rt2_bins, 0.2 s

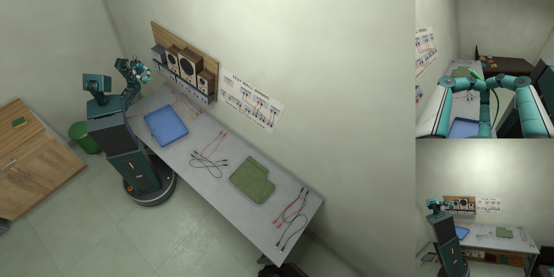R 142 -272 604, -93 -35 -14, -28 88 -37, 0, tips 0 -5 134, 8 5 138, -8 5 138. Base. Camera -979 -355 1620, 50 -14 -86, -29 -96 0

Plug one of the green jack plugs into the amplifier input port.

0 111 132 155 124 131 112 230 128 128 128 128 128 128 128 128 128 128 128 128
